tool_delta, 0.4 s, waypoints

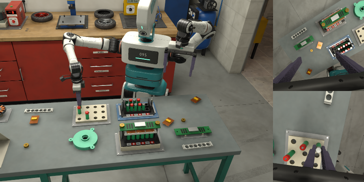R -332 1025 1286, 0 100 0, -15 0 99, 20. L 251 700 1170, 0 100 0, -97 0 23, 128. Base. Camera 1094, 2 58 81, 100 -4 0

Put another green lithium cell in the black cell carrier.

R464498438500500500492 L500500500 B500500500
